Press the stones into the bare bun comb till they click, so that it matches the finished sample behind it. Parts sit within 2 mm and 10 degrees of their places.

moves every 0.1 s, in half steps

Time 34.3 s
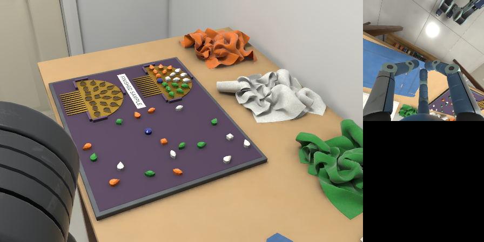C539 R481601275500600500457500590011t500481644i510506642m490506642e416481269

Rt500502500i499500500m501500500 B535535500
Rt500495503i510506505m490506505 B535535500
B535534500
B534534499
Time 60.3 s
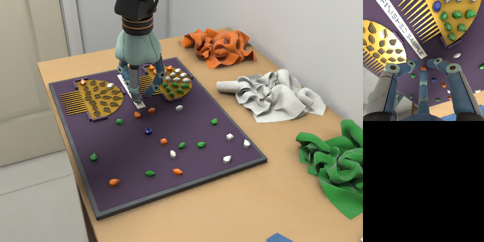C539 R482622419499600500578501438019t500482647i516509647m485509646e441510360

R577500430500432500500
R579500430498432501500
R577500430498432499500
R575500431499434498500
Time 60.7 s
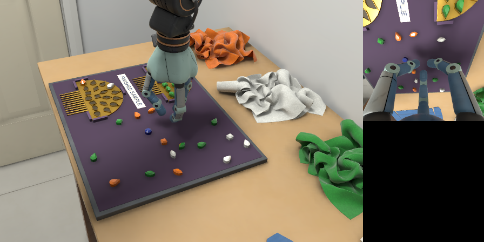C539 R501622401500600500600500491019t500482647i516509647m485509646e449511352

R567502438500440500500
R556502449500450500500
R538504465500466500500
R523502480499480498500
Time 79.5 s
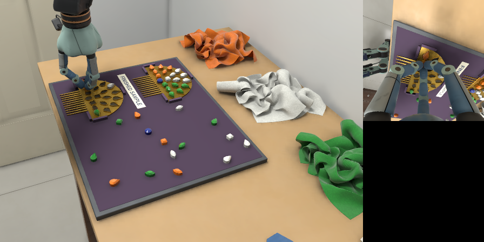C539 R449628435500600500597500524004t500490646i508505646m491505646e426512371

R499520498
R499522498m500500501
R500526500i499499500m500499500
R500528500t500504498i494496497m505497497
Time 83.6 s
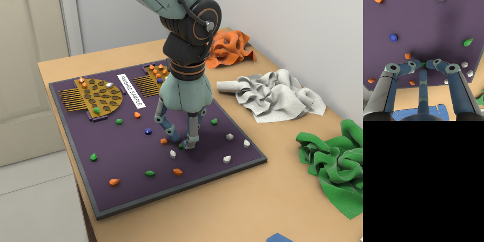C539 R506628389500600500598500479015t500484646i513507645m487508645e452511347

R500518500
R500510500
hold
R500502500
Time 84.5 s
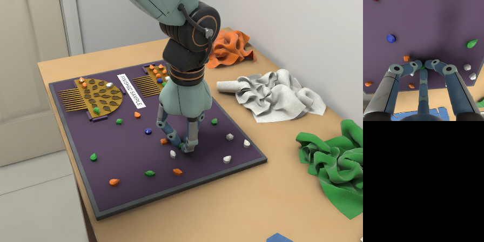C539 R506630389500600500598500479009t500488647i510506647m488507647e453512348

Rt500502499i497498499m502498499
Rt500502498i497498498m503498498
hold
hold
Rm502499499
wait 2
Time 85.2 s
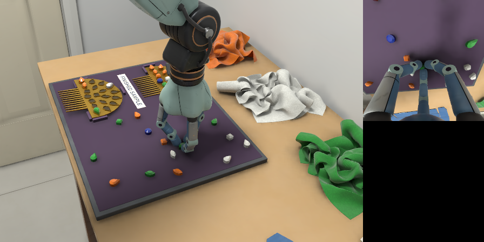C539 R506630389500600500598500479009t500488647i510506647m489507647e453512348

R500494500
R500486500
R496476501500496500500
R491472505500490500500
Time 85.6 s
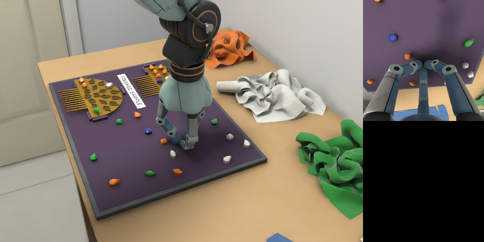C539 R506628389500600500598500479009t500488647i510506647m489507647e452510347

R481472512500484500500
R468476518501476502500
R450484528501462502500
R435496539500452500500
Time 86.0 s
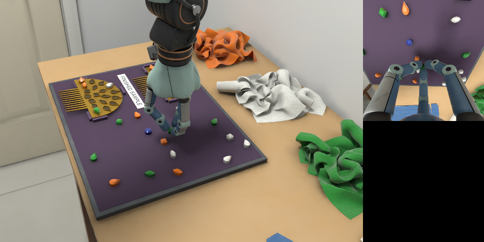C539 R499622393500600500600500500009t500488647i510506647m488507647e447506348

R424500546500444500500
R417500549500440500500
R415500549500438500500
R415500549501438502500
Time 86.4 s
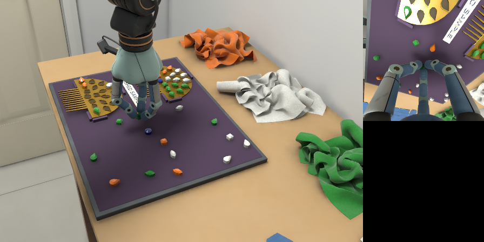C539 R481622403501600500590500543009t500488647i510506647m488507647e439502353

R415500551501438502500
R417502549501440502500
R426508544500446500500
R440516535500456500500
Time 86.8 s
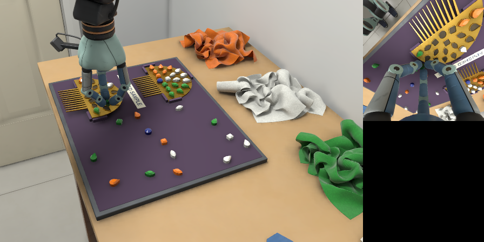C539 R463623414500600500563500578009t500488647i510506647m488507647e432501358

R457520524501470502500
R475518514501482502500
R489510505
R496504501500498500500
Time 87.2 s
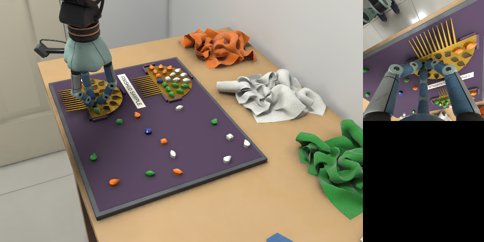C539 R457626417500600500549500587009t500488647i510506647m488507647e430503361

R500500500
hold
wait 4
Rt500502499i497499498m503498498
hold
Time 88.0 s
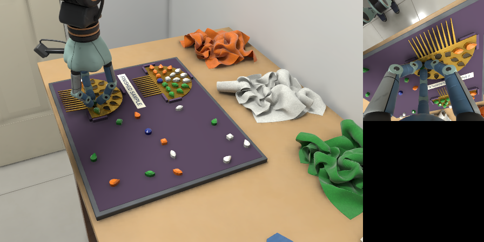C539 R457626417500600500549500587009t500488647i510506647m488507647e430503362

hold
R498500501500498500500
R496500501500496500500
R498502501500496500500
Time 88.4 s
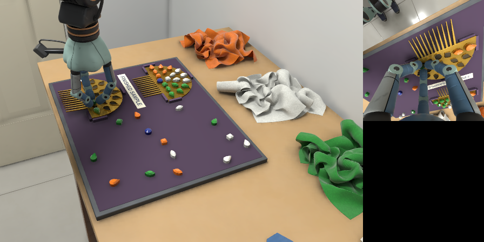C539 R456626417500600500548500588009t500488647i510506646m489507646e429503362

R500504500
R500504500
R500504500t500501499i498499499m502499499
Rt500501500i499500500m501500500
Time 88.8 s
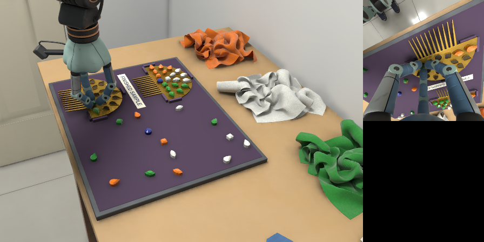C539 R456627418500600500547500588009t500488647i510506646m488507646e430503362

Rt500499500i501501500m499501500
Rt500498500i502501500m498501500
Rt500498500
Ri502501500
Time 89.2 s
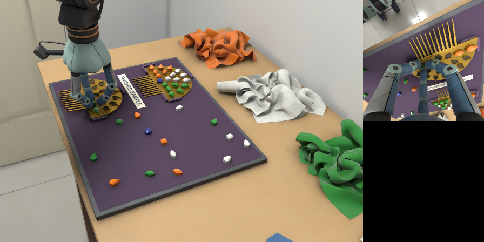C539 R456627417500600500547500588012t500486647i510506646m487508646e430503362

Rm501500500
Ri502501501
hold
Ri502501501
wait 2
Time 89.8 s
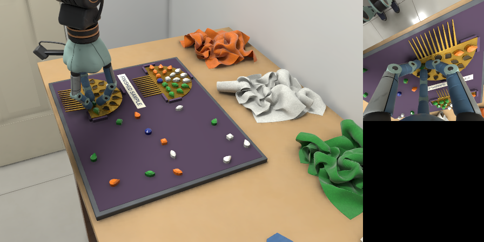C539 R456627417500600500547500588012t500485647i511507646m488508646e430503362

R500492500i503501501
R500484500t500499500i504502501m499500500
R498480501t500498500i502501500
R498478501500498500500m498501500
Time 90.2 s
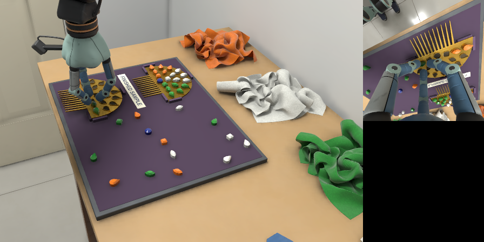C539 R456624417500600500547500588016t500484647i514508647m487508646e429502361

R496484507500488500500
R493494517500476500500
R488500529500460500500
R483500539500448500500
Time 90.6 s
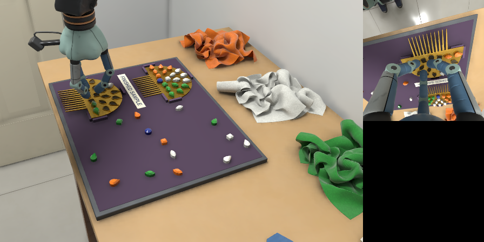C539 R454622422500600500525500597017t500483647i514508646m486508646e428502362

R478500544500438500500
R479500546500434500500
R481504541500440500500
R483506534500452500500
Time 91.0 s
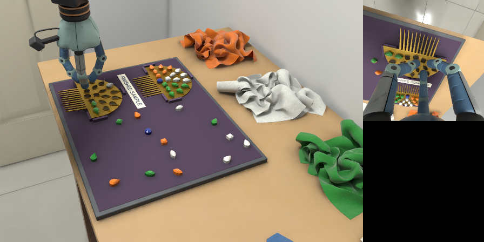C539 R449623431500600499479501598017t500483647i514508646m486508646e425506367

R489508524500466500500
R494506514502480499500
R497504505
R498502501501498502500
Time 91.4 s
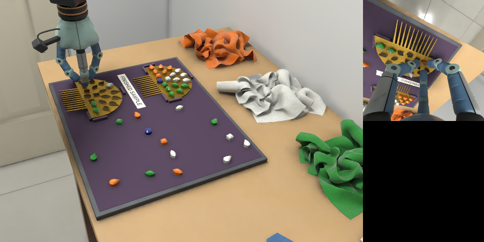C539 R448624434500600500467500594017t500483647i514508646m486508646e425508369

hold
R502500499500500500500
hold
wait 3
R500506500
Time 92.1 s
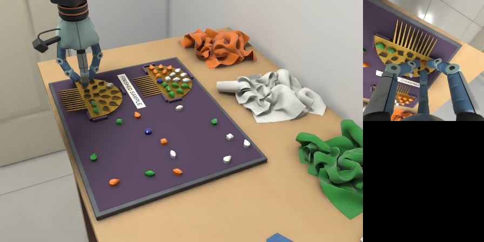C539 R448624434500600500466500594017t500483647i514508646m486508646e425508369

R499514498
R500516500
R500512500
R500506500
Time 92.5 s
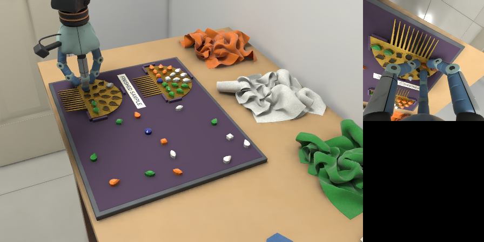C539 R448627434500600500466500594017t500483647i514508646m486508646e425510370

R500504500
Rt500505500i496498500m504498500
hold
Rt500505500i496498500m504498500
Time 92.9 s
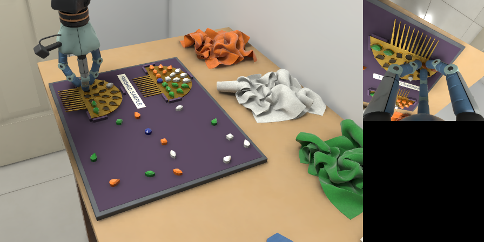C539 R448627434500600500466500594010t500488647i511507646m489507646e425510370

Rt500505500i496498500m504497500
Rt500505500i496498500m504497500
Rt500500499i498499500m500499500
R500504500t500503498i496497497m504498497
Rt500506496i493496495m507496495
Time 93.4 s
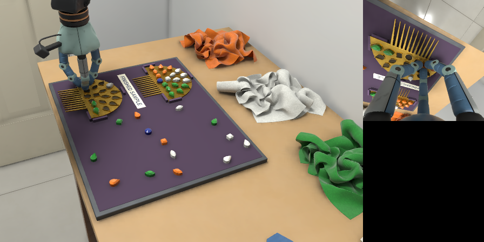C539 R448627434500600500466500594006t500489647i509506647m490506647e425510370

Rt500506497
Ri494497497
R501502502t500504498
R502502501
R502502501
hold
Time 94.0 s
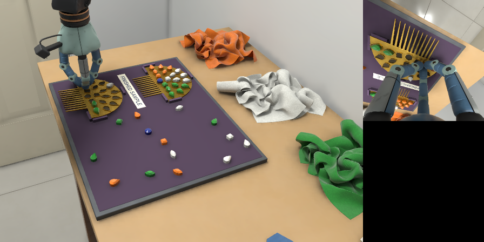C539 R448627434500600500466500594003t500491645i509505646m491505646e426510371

R501502502
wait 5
R502502501
Rt500503499m506498498
R502504499500498500500
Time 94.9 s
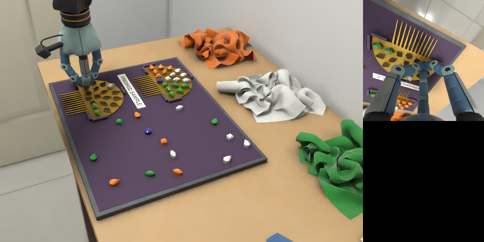C539 R449627434500600500466500594000t500492645i507504645m493504645e426511371

R500504500t500504498i495497497m505497497
R500506500t500503499i496498498m504498498
R500508500
R500510500i496498498m504498498
hold
Rt500501500i498499500m501500500
Rt500503498i496498498m504498498
hold
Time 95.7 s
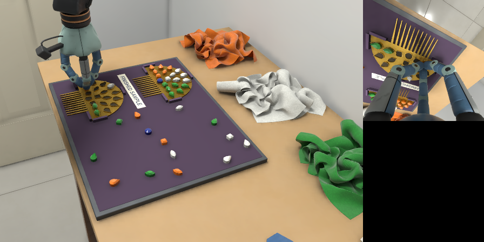C539 R449628435500600500466500594000t500493645i508504645m493504645e426511371

hold
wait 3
R501504498
R501502498
R500498500t500500499i497499499m502499499
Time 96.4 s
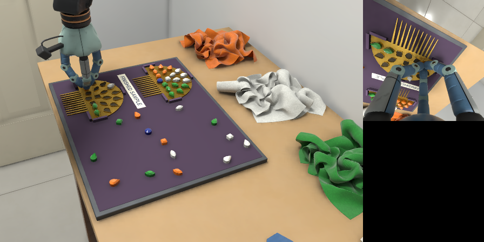C539 R449628435500600500466500594000t500493645i508504645m493504645e426511371

R500492500t500496501i501501500m498501501
R500484500t500493502i504503501m495503502
R501480498500498500500t500502501i498499501m502499501
R507486488500486500500t500503501i498499501m503499501
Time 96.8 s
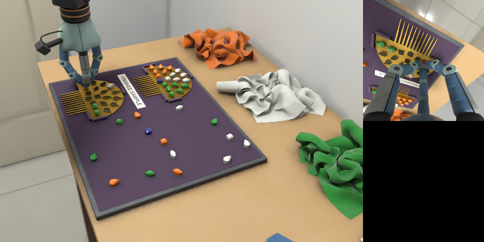C539 R449625434500600500464500593004t500490646i509505646m491505647e425509370

R513494473500470500500t500505500m504498500
R520498456500450500500t500505500i496497500m504497500
R527500444500436500500t500504498i494496497m506496497
R529502443500434500500t500508496i490494494m510494494
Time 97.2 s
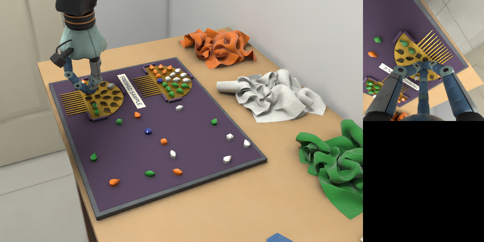C539 R453624426500600500435500576000t500493647i507504647m493504648e428505365

R524504449500440500500t500505498i494496497m506496497
R516506464500458500500
R508506479499476498500
R503504491499488498500
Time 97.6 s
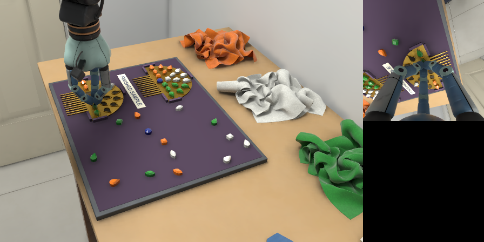C539 R457625417500600500413500550000t500493647i507504647m494504648e430502361

Rm506496496
hold
hold
Rm506497497
hold
Ri494497497
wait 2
R500504500t500503498i495497497m505497497
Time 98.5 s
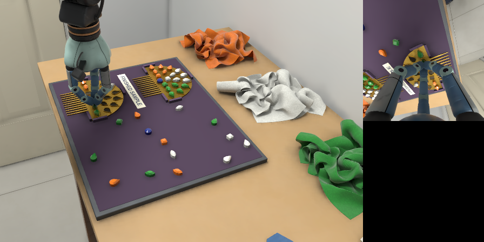C539 R457626417501600500413500549000t500493647i507504647m494504648e430502361

R500510500t500501498i498499498m502499498
R500514500t500497499i501501499m499501499
R500514500t500497499i502501499m498502499
R500514500i502501500
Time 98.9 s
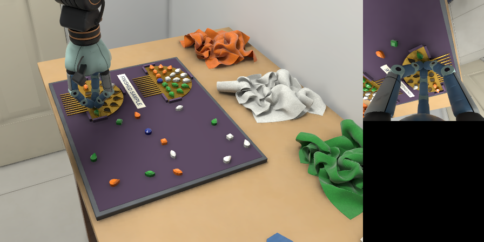C539 R457628417501600500413500549001t500491646i507504646m493505647e430504362

R500518500499500502500
R500518500t500498501
R499520498t500501500i497498499m503498499
R499522498t500503499i494496497m506496497
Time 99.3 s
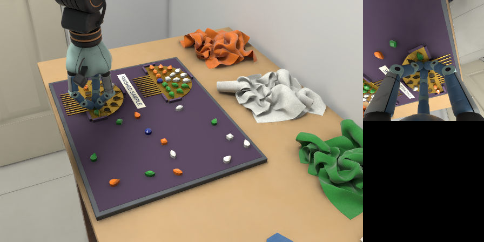C539 R457629417500600500413500549002t500491645i508505646m492505646e431505362

R499526498
Rt500503499
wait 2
R499512498
R499502498t500502499i496497498m504497498
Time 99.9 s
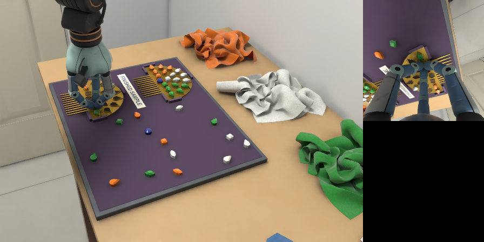C539 R457629417500600500413500549002t500491645i508505645m493505646e431505362

R499498498t500501499i499499499m502499499
R499494498t500499500i501501500m499501500
R500482500t500498500i502501500m498502500
R501472498t500499500i501501500m499501500
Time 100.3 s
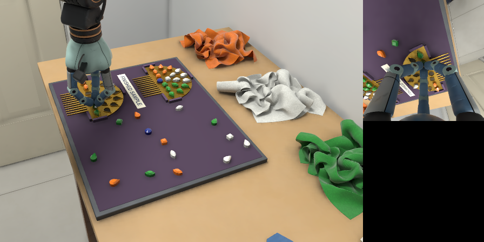C539 R457626417500600500413500549004t500490645i509506645m492506646e430503361

R514472490500502500500t500494501i506503501m494503501
R531478480500506500500t500493501m494503501
R551488468500510500500i505502501
R566496457500512500500i503501501
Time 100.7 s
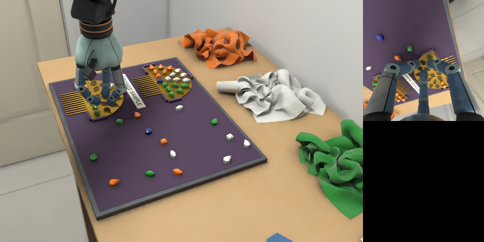C539 R466622411499600500416500554017t500483646i514508646m486509646e432501357

R578500447500512500500t500498501m498501500
R583500443499514498500
R585500443499516498500m499500500
R582502446500514500500
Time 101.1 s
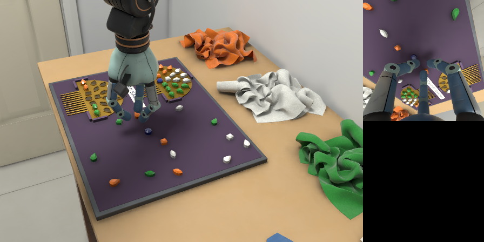C539 R484622399500600500422499563019t500482647i515509647m485509646e440501351

R573502452500512500500
R561502460499510498500
R543502470498508499500
R526504482
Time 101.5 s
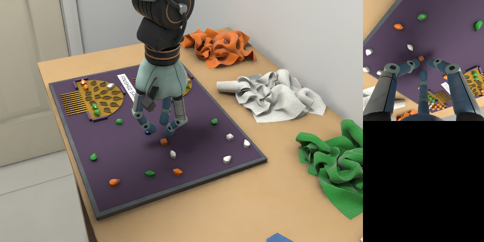C539 R496622391499600500426500568019t500482647i515509647m485509646e446504347

R510502493500502500500
hold
hold
hold
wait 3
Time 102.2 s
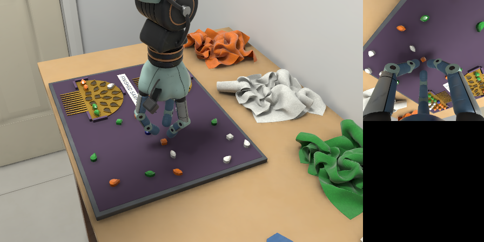C539 R496622391499600500427500568019t500482647i515509647m485509646e446504347

R502514499499504498500t500503499i497498499m503498499
R502528501499506498500
R501532502t500501500i499500500m501500500
R500528500i501501500
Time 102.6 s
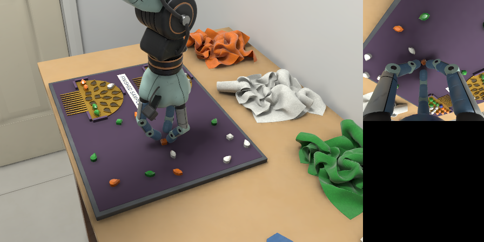C539 R497627391500600500429500570014t500484646i513507646m487508646e448507348

R500518500
R499512498
hold
hold
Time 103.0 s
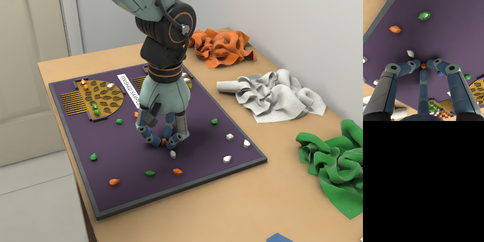C539 R497630390500600500429500570017t500483647i514508646m486508646e449508349

Rt500505500i496498500m503498500
hold
Rt500505500i496497500m504497500
Rt500501500i498499500m504497500
Rt500502498i497498498m502498498
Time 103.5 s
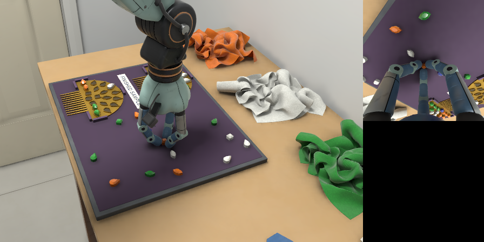C539 R497630390500600500429500570010t500487647i511507647m488507647e449508349

Rt500502498m502499498
hold
Ri498499499
hold
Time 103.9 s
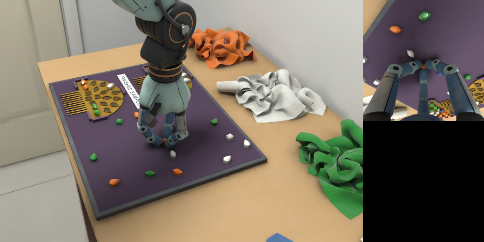C539 R497630390500600500429500570010t500487646i511507646m488507646e449508349

hold
R500494500
R501486502
R497476503
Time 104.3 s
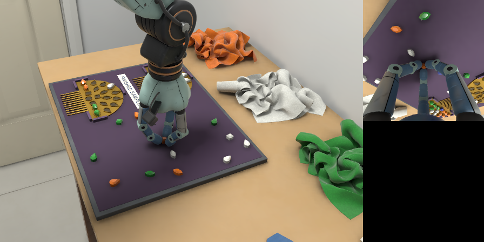C539 R497629391500600500429500570010t500487646i511507646m488507646e448507349

R492472507500502500500
R482472516
R470476526501502502500
R454486541501504502500
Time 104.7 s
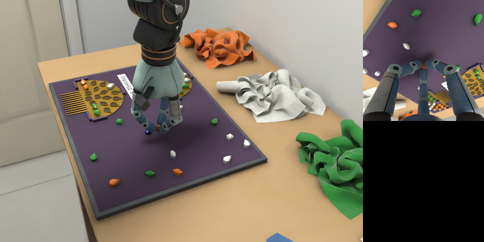C539 R493623394500600500430500571010t500487646i511507646m488507646e445504349

R439494554500506500500
R429500562500506500500
R424500567500506500500
R421500570500506500500
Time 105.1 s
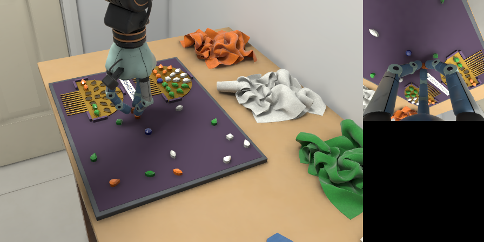C539 R480622405500600500432500574010t500487646i511507646m488507646e438503355

R421500570501506502500
R421500568501506502500
R422502568500506500500
R431510561500506500500
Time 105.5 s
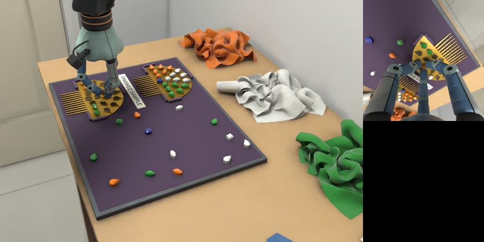C539 R463622420500600500436500577010t500487646i511507646m488507646e430504363

R444516551501506502500
R462518535
R477516520
R488508508
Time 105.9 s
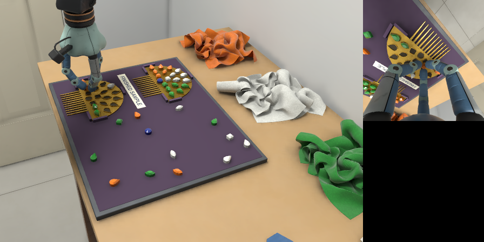C539 R451626431500600499439500579010t500487646i511507646m488507646e427508368

hold
hold
R502500499
hold
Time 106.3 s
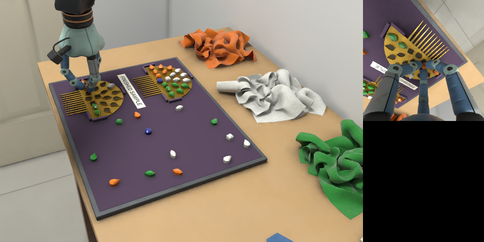C539 R451626431500600500439500579010t500487646i511507646m488507646e427508368

hold
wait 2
R500506500500502500500
R502510499
R502510499
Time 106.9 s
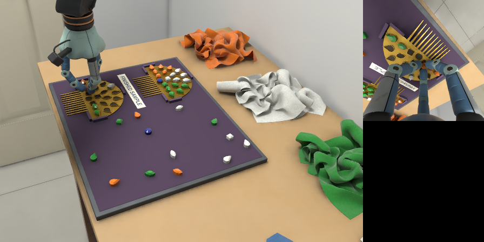C539 R451627431500600500439500579010t500487646i511507646m488507646e427509369

R500508500
R500508500
R500506500t500501500
Ri499500500m501500500
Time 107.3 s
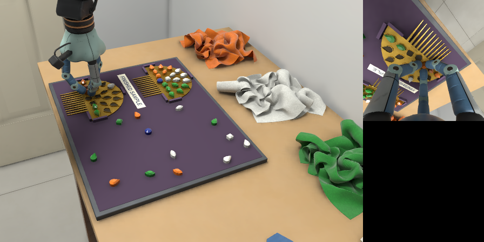C539 R451629431500600500439500579010t500488646i511507647m489507646e427510369

Rt500499500i501501500m499501500
Rt500498500
Rm499500500
hold
